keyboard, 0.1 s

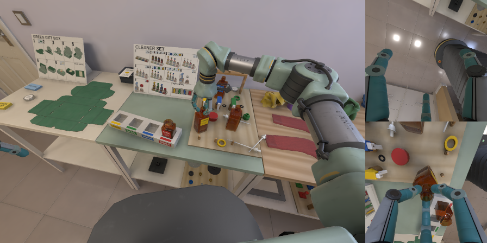R 93 440 489, 0 100 0, -61 0 -80, 23, tips 0 -19 147, 18 10 146, -16 9 147. L -463 313 136, 0 100 0, 79 0 61, 142, tips 0 82 147, 71 -41 147, -71 -41 147. Base. Head -8 47. Camera 589, 0 73 68, 100 0 0

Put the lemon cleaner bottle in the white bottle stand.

R> x15 thumb 0 5 -2 index -4 -2 -3 middle 6 -4 -2
